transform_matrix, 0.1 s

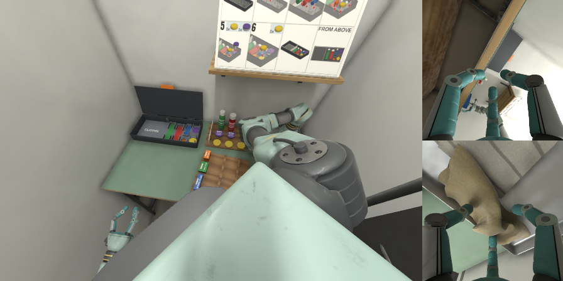R 181 -683 854, -2 3 -100, -56 -83 -1, 79, tips 0 -48 147, 41 24 147, -41 24 147. L 439 111 812, 66 -75 0, 66 58 49, 33, tips 0 25 147, 21 -12 147, -22 -12 147. Base. Head -42 52. Camera 80 -52 1538, 46 -41 -79, -67 -74 0
right matrix: 0.831 -0.556 -0.021 0.181 -0.555 -0.831 0.026 -0.683 -0.032 -0.010 -0.999 0.854; gripper: 0.079; thumb: 0.000 -0.048 0.147; index: 0.041 0.024 0.147; middle: -0.041 0.024 0.147
left matrix: 0.365 0.656 0.661 0.439 0.321 0.577 -0.751 0.111 -0.874 0.486 0.000 0.812; gripper: 0.033; thumb: 0.000 0.025 0.147; index: 0.021 -0.012 0.147; middle: -0.022 -0.012 0.147
base: 0.000 0.000 0.000
head: -0.733 0.908

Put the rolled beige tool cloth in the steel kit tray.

right matrix: 0.831 -0.555 -0.021 0.183 -0.555 -0.831 0.027 -0.682 -0.032 -0.011 -0.999 0.867; gripper: 0.080; middle: -0.042 0.024 0.147
left matrix: 0.365 0.656 0.661 0.439 0.320 0.578 -0.751 0.110 -0.874 0.485 0.001 0.812
